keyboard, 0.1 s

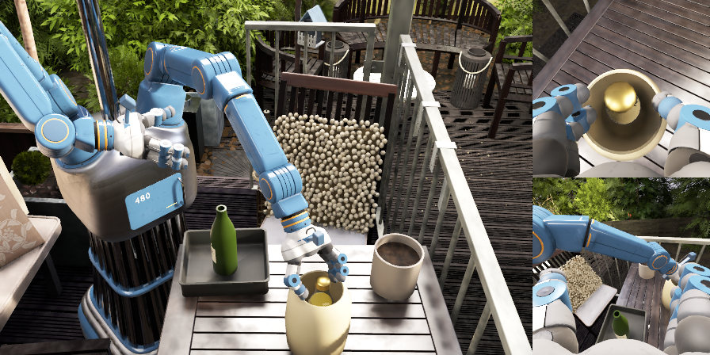R -192 555 885, 93 18 32, 29 18 -94, 115, tips 0 -72 116, 15 70 117, -15 70 117. L 108 818 732, 37 72 -59, -85 1 -52, 64, tips 0 45 116, 15 -42 117, -15 -40 118. Camera 1751, 0 60 80, 100 0 0

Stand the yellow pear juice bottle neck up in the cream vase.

L> z4 middle 0 -1 0
